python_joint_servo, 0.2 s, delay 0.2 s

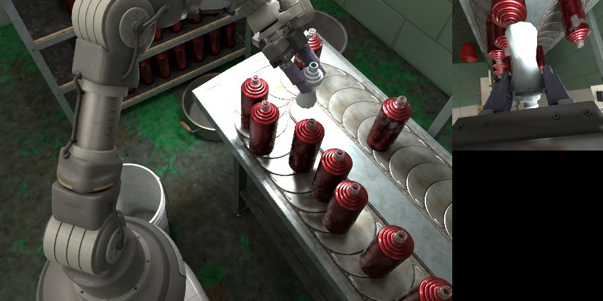R joints -42 36 -24 85 -39 67 108, 587 78 1057, 28 -71 -65, 93 36 1, 48. Torso joints 68. Camera 119 -348 1717, 27 47 -84, 85 -52 -2
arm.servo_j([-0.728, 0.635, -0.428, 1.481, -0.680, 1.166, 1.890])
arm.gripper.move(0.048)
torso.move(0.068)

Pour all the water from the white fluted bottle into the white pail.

arm.servo_j([-0.777, 0.603, -0.426, 1.526, -0.679, 1.197, 1.928])
arm.gripper.move(0.038)
